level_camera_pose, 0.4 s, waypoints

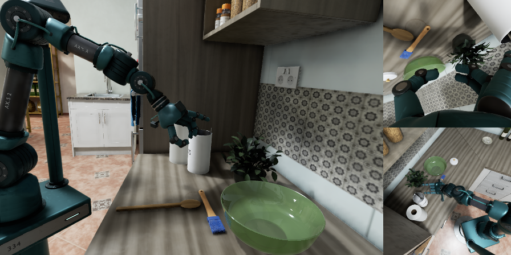R 9 221 706, 67 75 -3, 42 -34 84, 29, tips 0 -25 128, 35 100 131, 12 22 131, -12 22 131, -35 102 129. Camera 406, 1 24 97, 100 -5 0
R502555427567575497542466584029t500500500i500500500m500500500r500500500l500500500

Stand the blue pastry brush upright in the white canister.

R496579412537593494577472557029t500499501i500502498
